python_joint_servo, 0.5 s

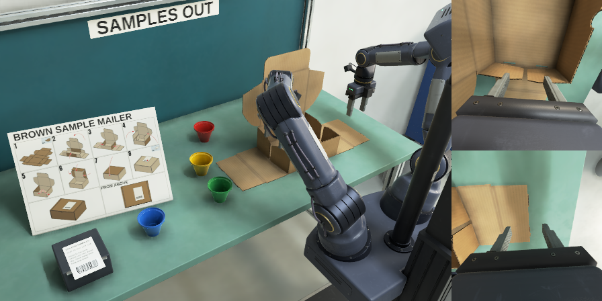R joints -16 19 -23 94 -14 67 -1, 454 -284 91, 0 0 -100, 2 -100 0, 64. L joints 5 28 34 94 -35 75 -49, 452 120 97, 0 0 -100, -100 -1 0, 70. Torso joints 425. Base. Camera -478 917 923, 68 -44 -59, -53 -85 2
right.servo_j([-0.274, 0.330, -0.393, 1.642, -0.241, 1.169, -0.023])
right.gripper.move(0.064)
left.servo_j([0.082, 0.496, 0.595, 1.642, -0.606, 1.308, -0.853])
left.gripper.move(0.070)
torso.move(0.425)
base.move(0.000, 0.000, 0.000)

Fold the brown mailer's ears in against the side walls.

right.servo_j([-0.157, 0.394, -0.412, 1.678, -0.216, 1.035, -0.132])
right.gripper.move(0.017)
left.servo_j([0.088, 0.498, 0.591, 1.666, -0.609, 1.286, -0.846])
left.gripper.move(0.072)
